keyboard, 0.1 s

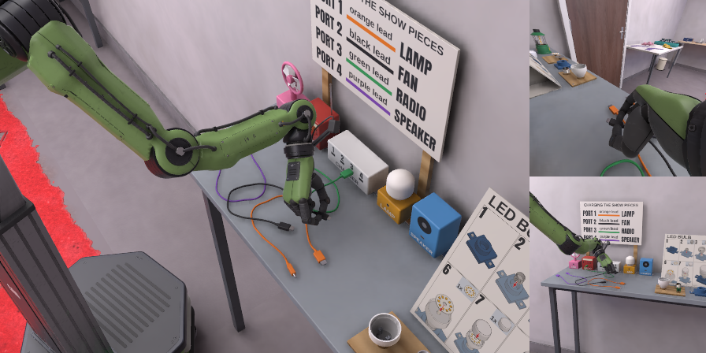R 30 1085 858, 41 87 -27, -48 -5 -88, 2, tips 18 34 106, 19 57 108, 7 45 63, -10 43 56. Base. Camera 1127, -6 74 67, 100 8 0

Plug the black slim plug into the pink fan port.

> a4 r5 w1 q1 l1 x2
